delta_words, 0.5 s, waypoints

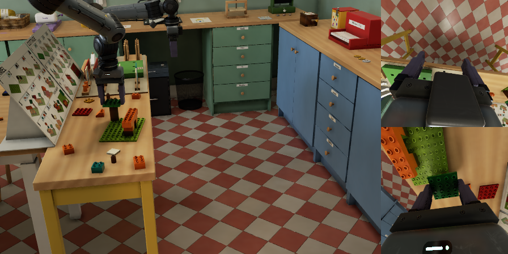R -306 546 1516, 0 100 0, -100 0 6, 63. L -99 495 2015, 0 100 0, 9 0 -100, 94. Base. Camera 1389, -2 40 92, 100 4 0

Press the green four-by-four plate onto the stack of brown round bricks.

R down 13 cw 1 close 9 L right 0 B500500500
